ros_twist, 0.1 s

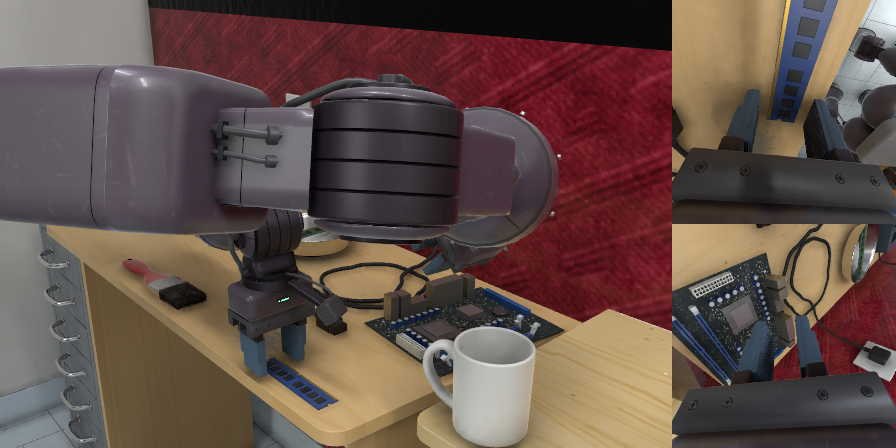R 737 -303 134, 9 70 -71, 8 71 70, 25. L 545 -215 20, 1 0 -100, -100 -1 -1, 46. Camera 104 -913 488, 58 74 -34, 78 -62 -2

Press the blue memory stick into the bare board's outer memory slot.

right_twist: {linear: {x: 0.000, y: 0.000, z: 0.000}, angular: {x: 0.00, y: 0.00, z: 0.00}}
right_gripper: {position: 0.025}
left_twist: {linear: {x: 0.001, y: 0.001, z: -0.032}, angular: {x: 0.00, y: 0.00, z: 0.00}}
left_gripper: {position: 0.046}
